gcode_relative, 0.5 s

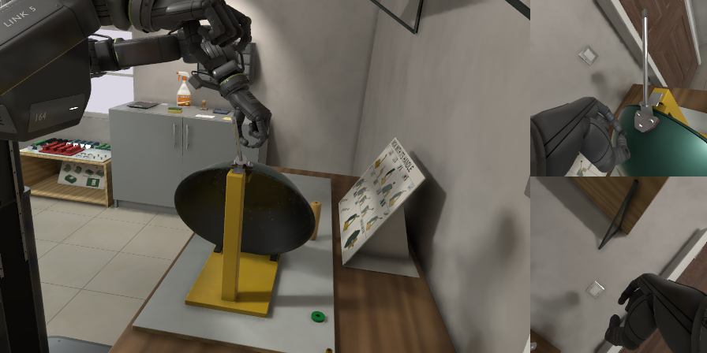R 601 -283 508, 64 0 -77, 77 0 64, 10, tips 14 23 90, 14 56 92, 5 36 62, -9 34 55, -18 33 50. L 593 -59 323, 4 -1 -100, -91 40 -4, 2, tips 14 -28 91, 16 -48 92, 6 -38 55, -8 -35 48, -18 -35 44. Base. Camera 728 -833 538, -12 94 -33, 98 15 8

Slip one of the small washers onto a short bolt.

T1 G91 G1 X0.1 Y0.3 Z0.0
T2 G91 G1 X-1.7 Y-9.7 Z-13.1 A0.1 B0.1 C-0.5 S0.3
